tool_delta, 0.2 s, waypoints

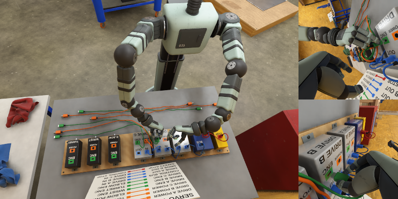R 80 850 239, 8 74 -66, 99 0 13, 6, tips 13 26 104, 13 52 105, 5 38 53, -8 37 47. L 141 751 194, -51 57 -65, 82 8 -57, 20, tips 12 -17 105, 12 -62 105, 5 -36 62, -8 -34 55. Base. Camera 1778, 4 87 49, 100 -4 0

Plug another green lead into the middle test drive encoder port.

R502500502500499501494t501510498i501491497m500500500r500500500 L500500500500500500499t500500500i500500500m500500500r500500500 B500500500
